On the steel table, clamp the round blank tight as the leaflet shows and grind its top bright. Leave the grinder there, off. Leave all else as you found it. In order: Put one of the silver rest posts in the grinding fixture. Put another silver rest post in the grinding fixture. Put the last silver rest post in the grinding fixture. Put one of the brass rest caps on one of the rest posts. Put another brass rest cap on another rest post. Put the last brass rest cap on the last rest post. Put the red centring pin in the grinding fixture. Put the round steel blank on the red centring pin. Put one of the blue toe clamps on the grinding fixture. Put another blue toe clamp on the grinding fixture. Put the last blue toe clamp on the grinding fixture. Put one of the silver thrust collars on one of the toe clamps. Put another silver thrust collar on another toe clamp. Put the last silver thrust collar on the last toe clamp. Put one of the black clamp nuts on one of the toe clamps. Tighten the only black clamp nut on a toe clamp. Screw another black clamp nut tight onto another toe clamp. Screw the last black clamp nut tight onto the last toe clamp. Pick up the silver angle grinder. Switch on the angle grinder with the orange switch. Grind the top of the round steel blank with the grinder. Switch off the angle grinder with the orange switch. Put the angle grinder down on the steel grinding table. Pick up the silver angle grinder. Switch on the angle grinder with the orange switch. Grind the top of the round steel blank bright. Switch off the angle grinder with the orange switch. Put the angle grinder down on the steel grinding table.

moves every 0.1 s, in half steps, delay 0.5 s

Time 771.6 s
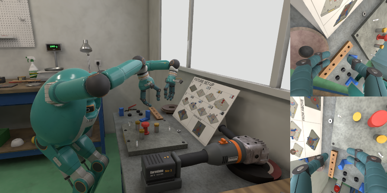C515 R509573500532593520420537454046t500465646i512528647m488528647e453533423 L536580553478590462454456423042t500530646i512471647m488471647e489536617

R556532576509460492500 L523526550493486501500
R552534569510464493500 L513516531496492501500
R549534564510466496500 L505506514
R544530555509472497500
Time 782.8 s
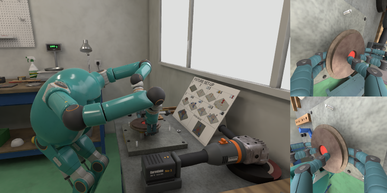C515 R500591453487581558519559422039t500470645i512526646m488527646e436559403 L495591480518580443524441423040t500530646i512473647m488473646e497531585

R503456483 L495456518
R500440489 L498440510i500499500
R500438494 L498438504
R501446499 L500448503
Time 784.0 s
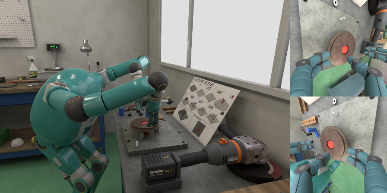C515 R502576446487581557519559421042t500469646i512529646m488529647e439551405 L493576487518581444524441423042t500530646i512471647m488472646e493523594

R460484478486560500500 L506514530516562499500t500502500
R451482475486570502500 L508516534516572496500t500503501
R446478472484580507500e398450465 L509518538516582493500
R441476470483588511500e400444476 L507520543519590491500i500499500
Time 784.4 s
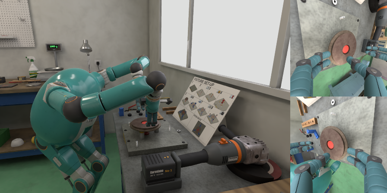C515 R501575445490582556514557419042t500469646i512529646m488529647e437551404 L493576488513582444518442421038t500528645i512472647m488472646e493524594

R439476470483592514500e417450488 L505520543519594488500
R439478470485594517500e435460495 L505522543516596485500
R441476470488596517500 L507522543513596482500
R441478470492596518500 L506522544509594480500
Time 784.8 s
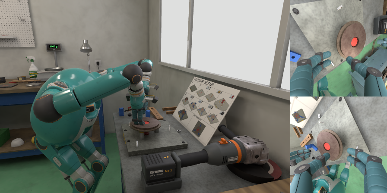C515 R492572440514588546473548417042t500469646i512529646m488529647e419546394 L494580495490588453478452415038t500528645i512473646m488473646e495530597

R443478469497594523500 L506522544506594478500
R443476469501594524500 L503522544503594477500
R444478470502594523500e501496501 L502522545501594477500e498500513
R446478469502592523500e494488503 L503522547498594477500e498500527
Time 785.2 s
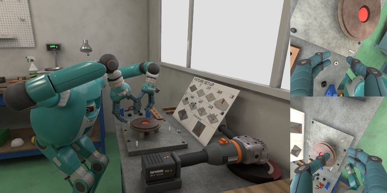C515 R479567433527594519420533450042t500469646i512529646m488529647e400535390 L495584505474594479422466447038t500528645i512473647m488473646e497535592

R448480469507588521500e486488502 L504520545495590480500e495506538
R455482473508576517500 L502518540493576484500e495510541
R468490481508552514500 L501510527493554487500e493506537
R482492490505530509500 L501504516495532491500e495502524
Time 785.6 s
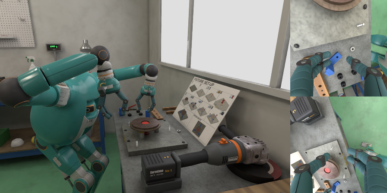C515 R466562425518598500403518516042t500470646i512529646m488529647e395532391 L496589516482598499402482511038t500528645i512473647m488473646e498538589

R493498496 L501504504
L500504500
R500500500500500500500
R500500500 L500500500500500500500
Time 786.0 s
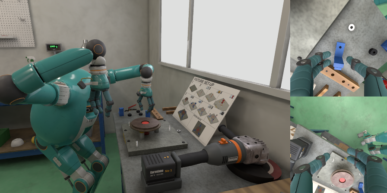C515 R454558419501600499430502572042t500470646i512529646m488529647e391529391 L497593525498600501428498569038t500528645i512473647m488473646e496539599

hold
hold
L501504501
L500512503
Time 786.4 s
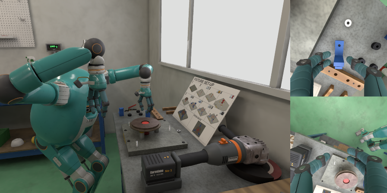C515 R453558418499600500434500575042t500470646i512529646m488529647e391529391 L497594526500600500432500573038t500528645i512473647m488473646e496539600

L498528504
L500544503
L500552500
L500552500
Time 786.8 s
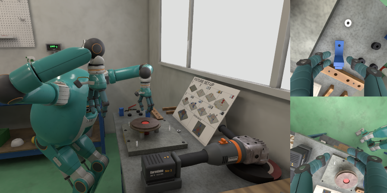C515 R453558418500600500434500575042t500470646i512529646m488529647e391529391 L497594526500600500432500573038t500528645i512473647m488473646e496539600

L500538500
L499524499
hold
hold
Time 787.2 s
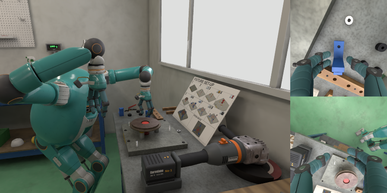C515 R453558418500600500434500575042t500470646i512529646m488529647e391529391 L497601527500600500432500573038t500528645i512473647m488473646e496542601

L500504500t500496500i500503500m500503500
Lt500495500i500504500m500504500
hold
Lt500495500i500504500m500504500
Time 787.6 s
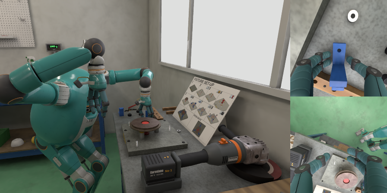C515 R453558418500600500434500575042t500470646i512529646m488529647e391529391 L497608527500600500432500573038t500528645i512473646m488473646e497547601

Lt500495500i500504500m500504500
Lt500495500i500504500m500504500
Lt500495500i500504500m500499500
Lt500495498i500503499m500503499
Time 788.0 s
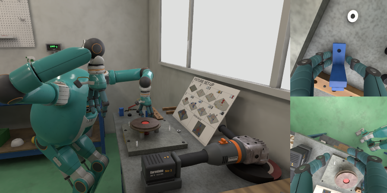C515 R453558418500600500434500575042t500470646i512529646m488529647e391529391 L497608527500600500432500573032t500525645i512476646m488476646e497547601

Lt500485495i500510497m500511497
Lt500477490i500517494m500518494
Lt500475489i500519493m500519493
Lt500475489i500519493m500519493
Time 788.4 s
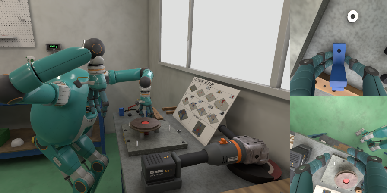C515 R453558418500600500434500575042t500470646i512529646m488529647e391529391 L497608527500600500432500573028t500523646i512478647m488478646e497547601

hold
hold
L500496500
L500484500
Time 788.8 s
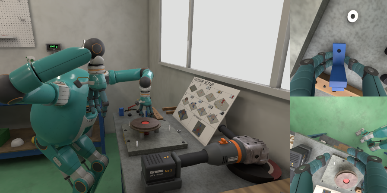C515 R453558418500600500434500575042t500470646i512529646m488529647e391529391 L497608527500600500432500573024t500521645i512479646m488479646e497547601

L503460497499492501500
L504436493500482500500e497460494
L507412485500466500500
L510396479500452500500
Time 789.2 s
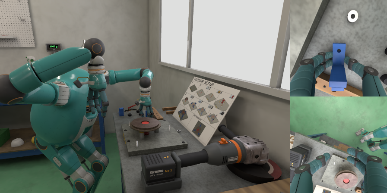C515 R453558418500600500434500575042t500470646i512529646m488529647e391529391 L497608527500600500432500573024t500520645i512479646m488479646e497547601

L512390475500442500500
L515390472501438499500
L521408461503432500500e493446452
L525432448501424501500e493454438
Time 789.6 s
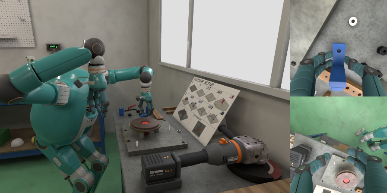C515 R453558418500600500434500575042t500470646i512529646m488529647e391529391 L498596525500600500422500562024t500520645i512479646m488479646e496540599

L534462432500414500500e495470428
L543484420501408499500e494482418
L546496415501404499500e491490406
R500500500 L545498413500402497500e486494403
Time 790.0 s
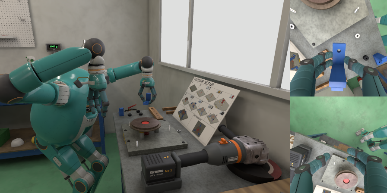C515 R453558418500600500434500575042t500470646i512529646m488529647e391529391 L501575520500600500404500527024t500520645i512479646m488479646e496531594

L545502413500402497500e479498399
L545506416500406500500e470504396
L539520427500414500500
L530538441500424497500
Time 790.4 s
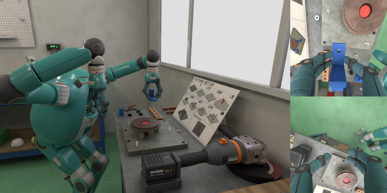C515 R453558418500600500434500575042t500470646i512529646m488529647e391529391 L509568504499600500408499462024t500520645i512479646m488479646e494524578

L522558457500438497500
L519572468499446499500
L515576475500452500500
L512572478501456499500
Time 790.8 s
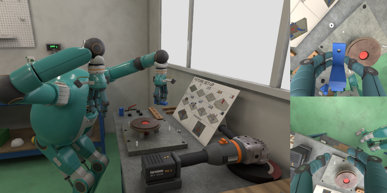C515 R453558418500600500434500575042t500470646i512529646m488529647e391529391 L520570484498600500463499407024t500520645i512479646m488479646e488525550

L509552483500468497500
L506528489499480499500
L504512496500490500500
L500506497500496500500
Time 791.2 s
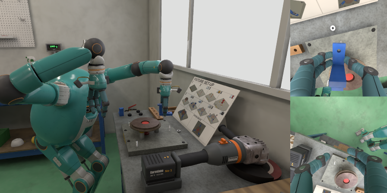C515 R454558418500600500434500575042t500470646i512529646m488529647e391529391 L524585477499600500505500400024t500520645i512479646m488479646e485534540

hold
hold
hold
L497496500
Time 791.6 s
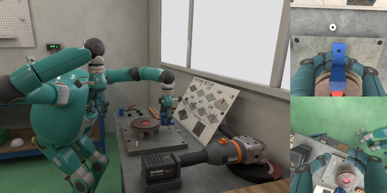C515 R454558418500600500434500575042t500470646i512529646m488529647e391529391 L525593474500600500523500403024t500520645i512479646m488479646e484538536

L496496498
L494496497501500501500
L494498497
L496504498
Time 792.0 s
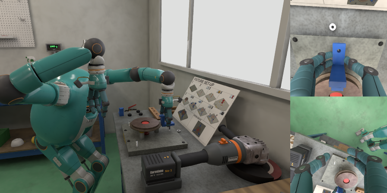C515 R454558418500600500434500575042t500470646i512529646m488529647e391529391 L525594474500600500524500403024t500520645i512479646m488479646e484539536

L497512500
L499518501
L500520500
L500528500
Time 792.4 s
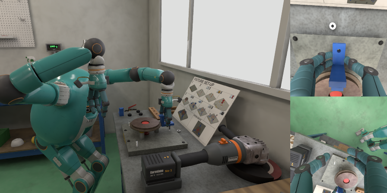C515 R454558418500600500434500575042t500470646i512529646m488529647e391529391 L525593473499600500524500403024t500520645i512479646m488479646e484539535

L499538499500500503500
L497542500
L499538499
L500524500t500478490i500515495m500522492
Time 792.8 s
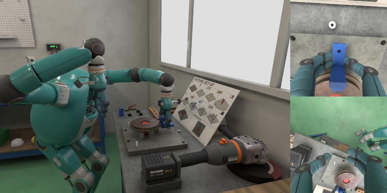C515 R453558418500600500434500575042t500470646i512529646m488529647e391529391 L524596473500600500524500403024t500520645i512480646m488479646e484540536

Lt500491496i500508498m500510497
Lt500492497m500508498
Lt500491497i500507498
Lt500490496i500508498m500508498
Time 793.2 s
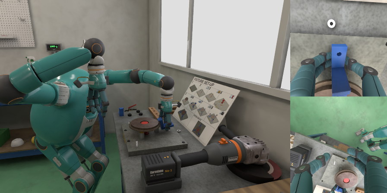C515 R453558418500600500434500575042t500470646i512529646m488529647e391529391 L524601473499600500524500403003t500509641i512490643m488487643e484542536

L501496501t500489495i500508497m500509497
L501492501t500488494i500509496m500510496
L501490501i500510496m500511495
L500486500t500488494
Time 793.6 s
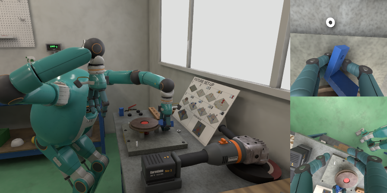C515 R453558418500600500434500575042t500470646i512529646m488529647e391529391 L524603473499600500524501403000t500502639i512496641m488495642e485544536

L500484500t500488494
L503482500t500487493i500511495m500512495
L503482500t500510505i500496503m500493503
L501480501i500498503
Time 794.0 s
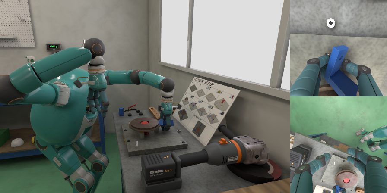C515 R454558418500600500434500575042t500470646i512529646m488529647e391529391 L524602473499600500524501403000t500501640i512496642m488496643e485544536

L501478501t500501501i500501500m500501500
L503478500t500486493i500509496m500512495
L503478500t500476486i500514492m500519491
L500478500t500481488i500513492
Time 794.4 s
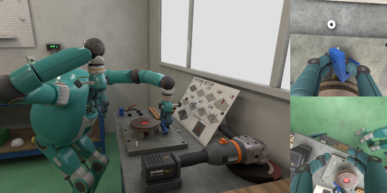C515 R453558418500600500434500575042t500470646i512529646m488529647e391529391 L525599473499600500524500403000t500501641i512496643m488496644e484542535

L500484500t500485491i500514493m500515493
L503492500
hold
hold
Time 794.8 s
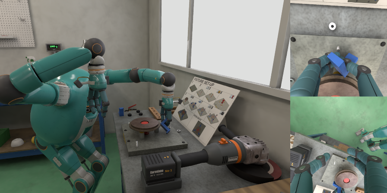C515 R454558418500600500434500575042t500470646i512529646m488529647e391529391 L525595473499600500524500403000t500503642i512496645m488494645e483540534

Lt500485491
hold
hold
Lt500491495i500509496m500508496
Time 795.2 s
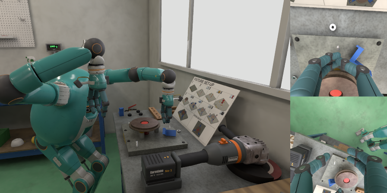C515 R453558418500600500434500575042t500470646i512529646m488529647e391529391 L526592473499600500524500403000t500500641i512497644m488497644e482539533

R501502504500502500500t500505500i500496501m500495500 L500498500t500497498i500504498m500504498
R507512519500506500500t500512500i500489501m500488500 L500488500t500503501i500499501m500499501
R515524536500512500500t500512500i500489500m500488500 L499476501t500506502i500496501m500497501
R524542563500522500500t500503499i500497499m500497499 L497462511500502500500i500497501m500497501
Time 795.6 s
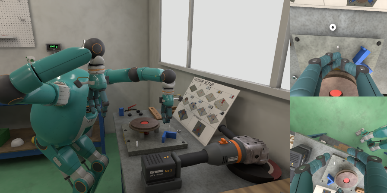C515 R453558418500600500434500575042t500470646i512529646m488529647e391529391 L526592473499600500524500403000t500500641i512497644m488497644e482539533

R532554586500530500500t500511496i500491497m500491497 L495454524i500497501m500497501
R530552584500528500500t500504499i500497499m500497499 L493460542500504500500t500508502i500493501m500493501
R526546571500524500500t500512497i500491498m500491498 L490476559500508500500t500517502i500484501m500484501
R525544567501524499500t500515494i500488496m500487496 L485482569500510500500t500521502i500480501m500480501
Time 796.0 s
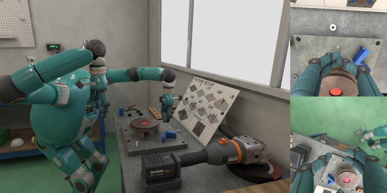C515 R454560421500600500437500578029t500477646i512524647m488522647e392530391 L526590473499600500524500403000t500503642i512496645m488496645e482539533

R525546573501526499500t500498501i500501501m500501501 L481484584500510500500
R526548574500526500500t500491504i500504503m500506503 L477484604500512500500t500509500m500491500
R522538561500520500500 L476486617501514501500t500503500i500497500
R514526541501514499500e536506515 L474484621500514503500e505480627
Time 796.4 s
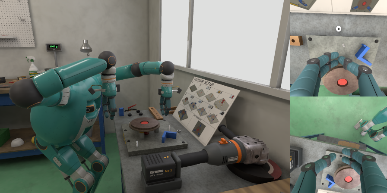C515 R460570438499600499453500588013t500485644i512516645m488515645e404533392 L524581480499600500521500402002t500510644i512490646m488490646e486532541

R508518520501508499500i500501500e517500509 L473484622500514503500
R506518506 L471482624501516501500
R508526503 L474484624501516501500
R510536502 L474484624501516501500
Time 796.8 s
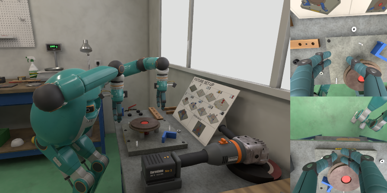C515 R466581454499600500472500596013t500485645i512515646m488514646e423538396 L519578504500600500511500401039t500529646i512473647m488473647e495526574

R510532502 L474484624501516501500
R507520502 L476484622501514501500
R503510500 L476484622501514501500e438500603
R501506499 L474484621501516501500
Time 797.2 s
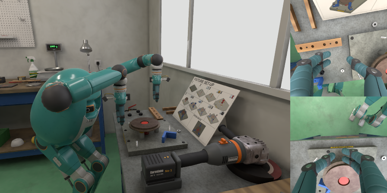C515 R468585457500600500475500597015t500483646i512516647m488516647e425539397 L514574527500600500502500400039t500529646i512473647m488472647e493523595

R500504500 L476484617500514500500
L476486611500512500500
L479486600501512501500
L482488589501512501500
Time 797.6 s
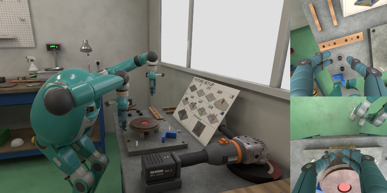C515 R469591458499600500475499597016t500483646i512516646m488516647e426542398 L508571554500600500491500400039t500529646i512473647m488472647e484524620

L486490566501508501500
L490494542501504501500
L497498523
L501498507500502500500
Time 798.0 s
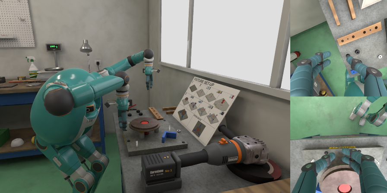C515 R470591458500600500475499597016t500483646i512516646m488516647e426542398 L502567582500600499479499402039t500529646i512473647m488472647e464526644

L500500500
hold
hold
R503500500
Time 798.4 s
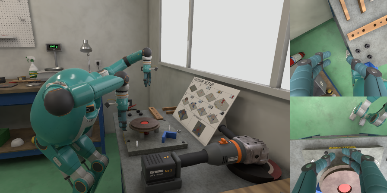C515 R470591458500600500475499597016t500483646i512516646m488516647e426542398 L499566592500600500475500403039t500529646i512473647m488472647e456528649

R506500500
R508500503
R510500505
R511500503
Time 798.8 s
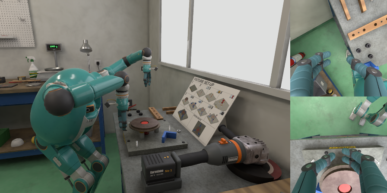C515 R470591458500600500475499597016t500483646i512516646m488516647e426542398 L499566593500600500474500403039t500529646i512473647m488472647e456528649

R510500502
hold
hold
R503500500
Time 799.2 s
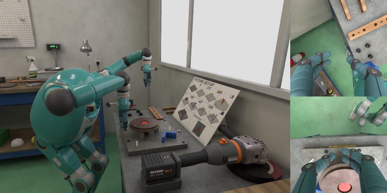C515 R471591458500600501475499597016t500483646i512516646m488516647e427542398 L499566593500600500474500403039t500529646i512473647m488472647e456528649

R504500502
R507500502m500500499
R507500502
hold
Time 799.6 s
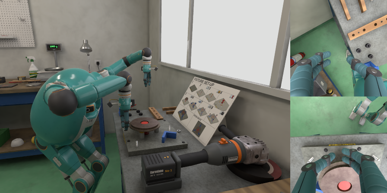C515 R472592458499600500475499597016t500483646i512516646m488516647e429543399 L499566593500600500474500403039t500529646i512473647m488472647e456528649

hold
Rm500501500
hold
hold
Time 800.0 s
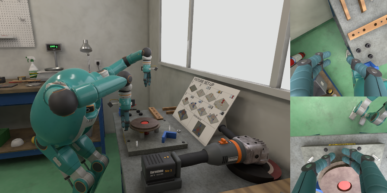C515 R473592459499600500475499597016t500483646i512516646m488516646e429543399 L499566593500600500474500403039t500529646i512473647m488472647e456528649

R506500503
Rm500500501
R506498503
hold
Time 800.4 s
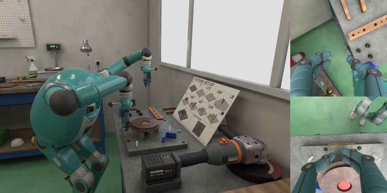C515 R473592459499600500475499597016t500483646i512516646m488516646e429543399 L499566593500600500474500403039t500529646i512473647m488472647e456528649

hold
hold
R499492499t500492500i500508500m500509500
R494486497m500511500
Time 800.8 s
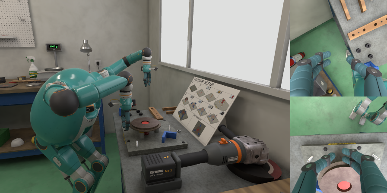C515 R473592459499600500475499597016t500483646i512516646m488516646e430543399 L499566593500600500474500403039t500529646i512473647m488472647e456528649

R490482498m500511499
R490482498m500504500
R493480498m500499500
R499476499500498500500
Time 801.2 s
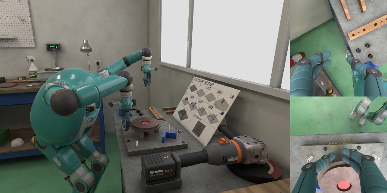C515 R473591459499600500475499597016t500483646i512516646m488516647e430543400 L499566593500600500475500403039t500529646i512473647m488472647e456528649

R503468497501486499500
R507462493506470494500
R513466485512446492500
R519476479516424491500
